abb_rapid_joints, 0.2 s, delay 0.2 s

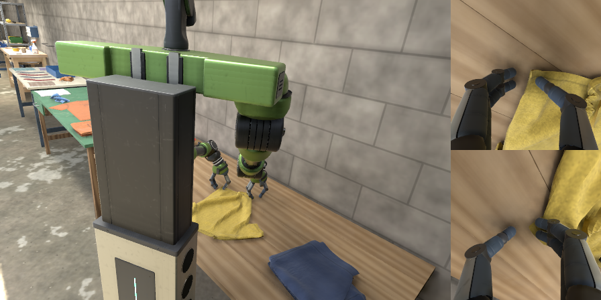R joints -16 43 33 -40 -68 -93, 704 -108 17, 0 2 -100, -54 84 2, 31, tips 0 -25 145, 12 23 146, -12 23 146. L joints -4 42 36 42 -75 83, 696 101 19, 6 -1 -100, 0 -100 1, 31, tips 0 24 145, 12 -24 147, -12 -24 147. Torso joints 666. Base. Camera -633 -384 850, 87 31 -39, 36 -93 7
T_ROB_R: MoveAbsJ [-16.0,43.1,33.2,-40.3,-68.5,-93.4], vmax, fine, tool0;
T_ROB_R: g_MoveTo 31.3;
T_ROB_R: Set_thumb [0.0,-25.1,145.5];
T_ROB_R: Set_index [11.5,23.3,146.3];
T_ROB_R: Set_middle [-11.5,23.3,146.2];
T_ROB_L: MoveAbsJ [-4.4,41.6,36.0,42.1,-75.1,83.0], vmax, fine, tool0;
T_ROB_L: g_MoveTo 31.2;
T_ROB_L: Set_thumb [0.0,24.5,145.2];
T_ROB_L: Set_index [11.5,-23.9,146.8];
T_ROB_L: Set_middle [-11.5,-23.6,146.8];
Set_torso [666.0];
Set_base [0.0,0.0,0.0];

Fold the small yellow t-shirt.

T_ROB_R: MoveAbsJ [-16.2,43.3,32.5,-40.7,-68.3,-92.8], vmax, fine, tool0;
T_ROB_R: g_MoveTo 14.6;
T_ROB_R: Set_thumb [0.0,-12.9,141.3];
T_ROB_R: Set_index [11.5,14.2,144.3];
T_ROB_R: Set_middle [-11.5,14.2,144.2];
T_ROB_L: MoveAbsJ [-4.6,42.0,34.7,42.0,-74.5,82.7], vmax, fine, tool0;
T_ROB_L: g_MoveTo 24.9;
T_ROB_L: Set_thumb [0.0,23.3,145.1];
T_ROB_L: Set_index [11.5,-21.7,146.8];
T_ROB_L: Set_middle [-11.5,-21.5,146.8];
